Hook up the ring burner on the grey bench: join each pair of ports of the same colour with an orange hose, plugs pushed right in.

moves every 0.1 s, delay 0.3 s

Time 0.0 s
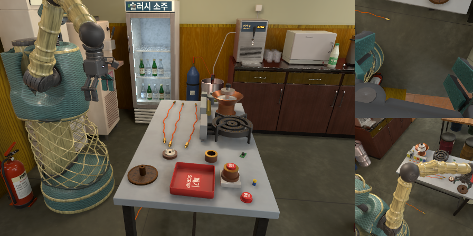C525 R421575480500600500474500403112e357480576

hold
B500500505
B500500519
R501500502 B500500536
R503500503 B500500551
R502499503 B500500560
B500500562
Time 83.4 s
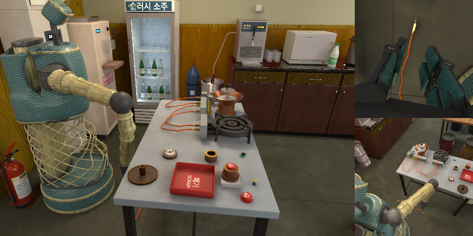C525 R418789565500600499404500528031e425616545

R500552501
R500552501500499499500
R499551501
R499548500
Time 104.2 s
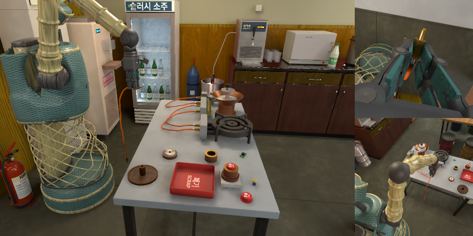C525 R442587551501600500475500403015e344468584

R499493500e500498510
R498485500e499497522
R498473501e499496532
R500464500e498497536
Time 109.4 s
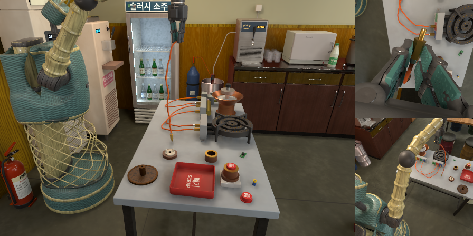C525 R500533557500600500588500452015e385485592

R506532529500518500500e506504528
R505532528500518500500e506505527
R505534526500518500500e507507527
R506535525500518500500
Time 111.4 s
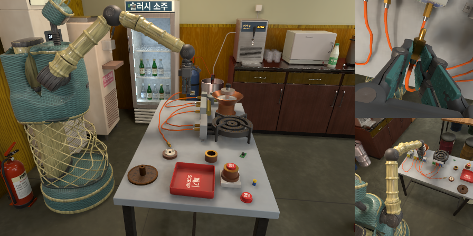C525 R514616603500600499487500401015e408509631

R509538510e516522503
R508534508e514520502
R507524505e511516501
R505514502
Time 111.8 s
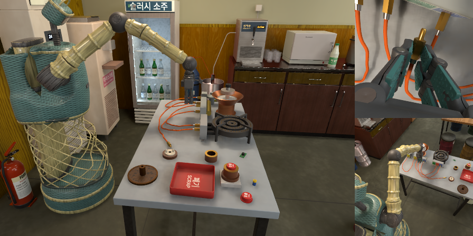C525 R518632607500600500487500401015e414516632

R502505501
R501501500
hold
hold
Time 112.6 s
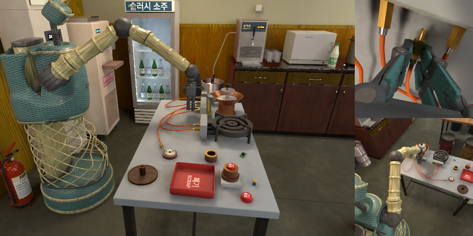C525 R521642609501600500487500401015e419524632

hold
R503499501500500502500
R507499502501500503500
R509500501
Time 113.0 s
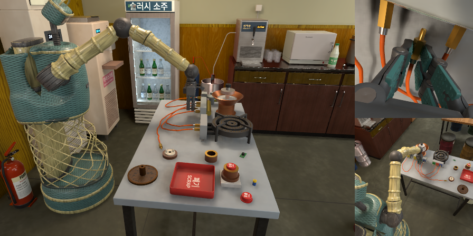C525 R521641609501600500487500401015e419524632

R508500500
R507499500
R508499500
R509500499
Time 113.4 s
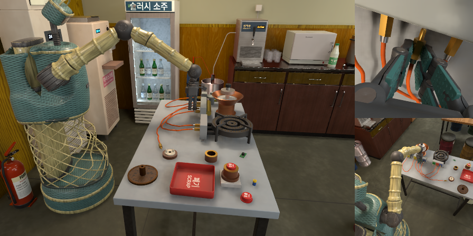C525 R524641609498600501487500401015e422527631

R510499499500500499500
R512499499
R513499499499501498500
R514499499499501497500
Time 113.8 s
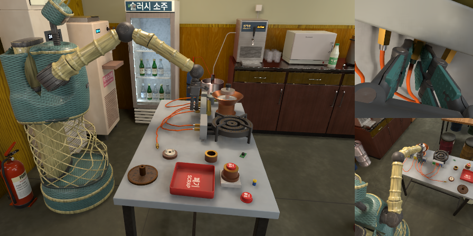C525 R527641608497600501487500401015e424530629

R515499498500500496500
hold
hold
hold
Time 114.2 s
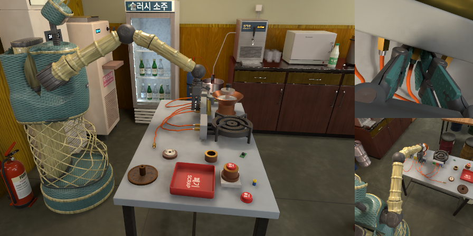C525 R529641608497600500487500401015e425532629

hold
R506499499
R501499500499500495500
R499499500
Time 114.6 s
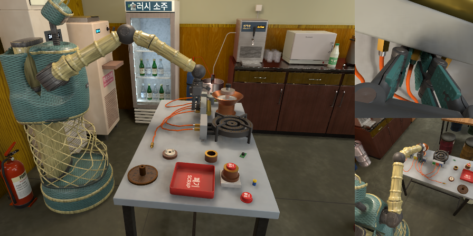C525 R529641608497600501487500401015e425532628

R497499501
hold
hold
R497498501500500499516
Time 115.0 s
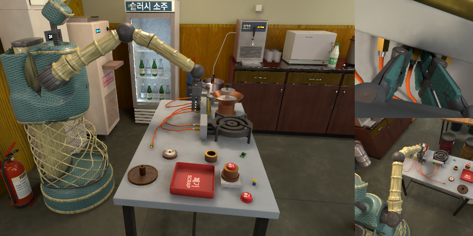C525 R529642608500600500487500401015e423530630

hold
hold
hold
R500500500
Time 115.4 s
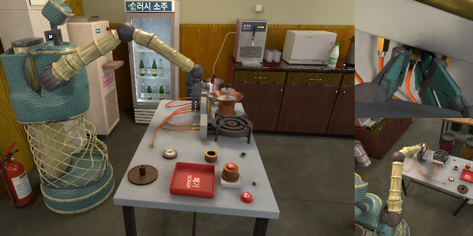C525 R529642608500600500487500401019e423529630

R498495500
R493488499
R485481493500502500500
R478479483500504501500e485477500
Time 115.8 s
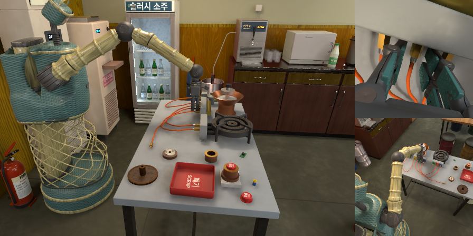C525 R528641608501600500487500401031e423529630

R475484471500508500500e486477497
R474493463500513500500e489481493
R475498461500517501500e492486491
R477499463500518501500e494490492
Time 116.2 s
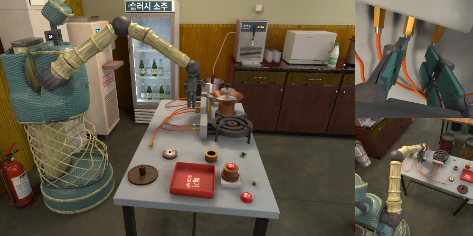C525 R519633601501600500480500402031e416519630

R478500463500518500500e495492493
R479499464500518500500e496492493
R478500464499518501500
R478500464499518501500
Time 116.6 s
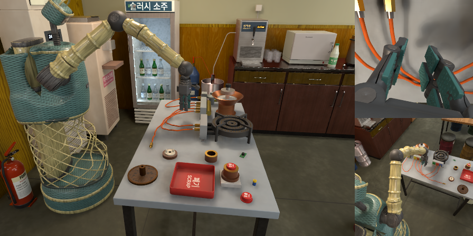C525 R508633585501600500455501411031e413513626

R478500464500518500500
R479499464500518500500
R478499464500518500500
R478500464499518501500
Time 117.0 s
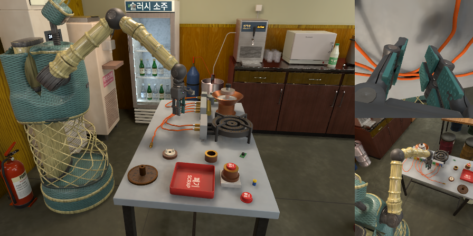C525 R498633569501600500432501426031e411510622

R478500464499518501500e500500493
R478500464500518500500e501500492
R478499464500518500500
R478499464499518500500
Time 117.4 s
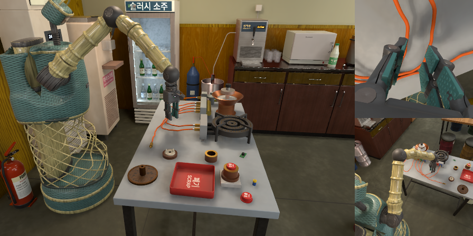C525 R488633553500600500415500448031e411508617

R478500464499518500500
R478501464500518501500
R478502462500517501500
R477505462500516500500
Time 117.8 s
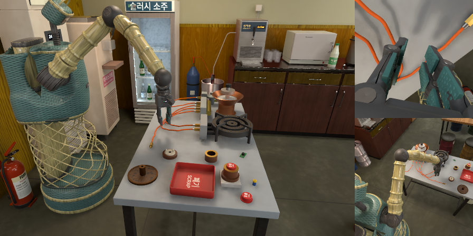C525 R478633537501600499404501473031e411508612

R479514467500512500500e506507482
R483522474499507500500
R490521484499503500500
R496514493
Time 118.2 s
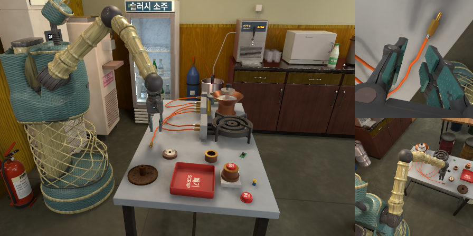C525 R469634523500600500400500495031e411508605

R498507498
hold
hold
hold
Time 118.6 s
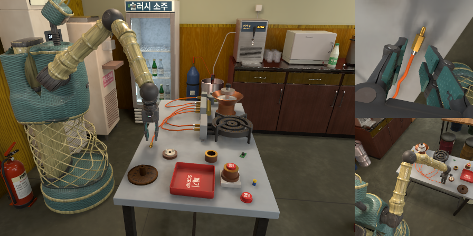C525 R465643517500600500400500499031e414512598

R499503500500502500500
R499508500500503500500
R500515500500504500500
R500518501500505500500
R499516501
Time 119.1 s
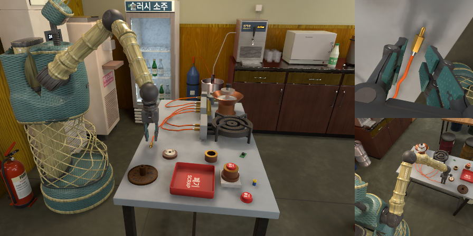C525 R465643517500600500400500500031e414512598

R499511501
R499505500
hold
R500501500500500500469
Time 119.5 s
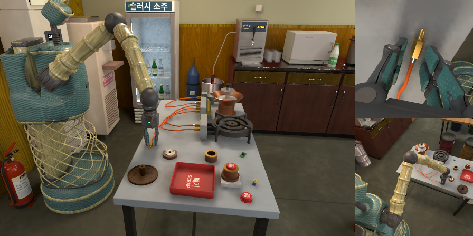C525 R465650517500600500400500506031e417516597

hold
hold
hold
hold
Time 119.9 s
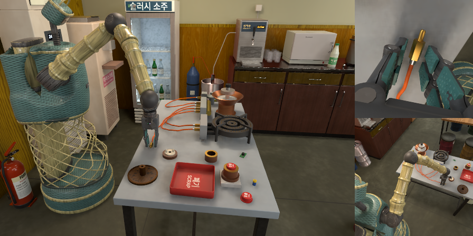C525 R465651517500600500400500506018e417516597

hold
R500494501
R500485501
R500470500500498500500e491487510
R500459501500495500500
